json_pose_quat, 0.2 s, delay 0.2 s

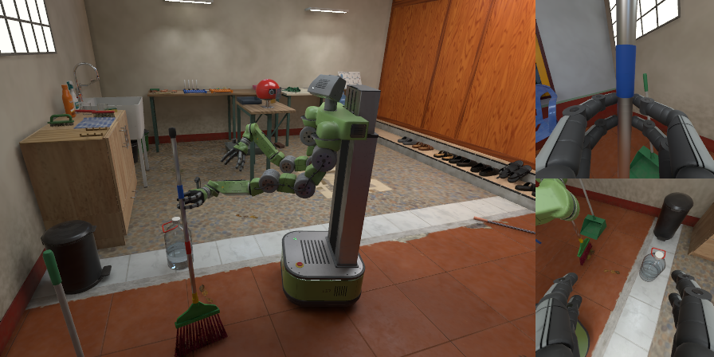R 546 -222 713, 49 45 -74, 67 -74 0, 126, tips 18 -74 147, 18 74 147, -18 74 147, -18 -74 147. L 710 303 724, 39 91 14, 92 -37 -16, 14, tips 18 15 146, 18 -15 146, -18 -15 146, -18 16 145. Base. Camera 368 1486 1347, -2 -92 -39, -100 2 2
{"right": {"position": [0.546, -0.222, 0.713], "rotation": [0.131, -0.870, -0.337, -0.335], "gripper": 0.126, "thumb": [0.018, -0.074, 0.147], "index": [0.018, 0.074, 0.147], "middle": [-0.018, 0.074, 0.147], "ring": [-0.018, -0.074, 0.147]}, "left": {"position": [0.710, 0.303, 0.724], "rotation": [0.463, -0.575, -0.317, -0.595], "gripper": 0.014, "thumb": [0.018, 0.015, 0.146], "index": [0.018, -0.015, 0.146], "middle": [-0.018, -0.015, 0.146], "ring": [-0.018, 0.016, 0.145]}, "base": [0.000, 0.000, 0.000]}

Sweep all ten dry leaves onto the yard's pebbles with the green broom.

{"right": {"position": [0.547, -0.223, 0.713], "rotation": [0.131, -0.871, -0.336, -0.334], "thumb": [0.019, -0.074, 0.147], "middle": [-0.018, 0.075, 0.147]}, "left": {"position": [0.711, 0.302, 0.724], "rotation": [0.463, -0.575, -0.316, -0.595], "gripper": 0.000, "thumb": [0.017, -0.012, 0.132], "index": [0.019, 0.021, 0.124], "middle": [-0.017, 0.021, 0.125], "ring": [-0.017, -0.019, 0.125]}, "base": [-0.004, 0.004, -0.022]}
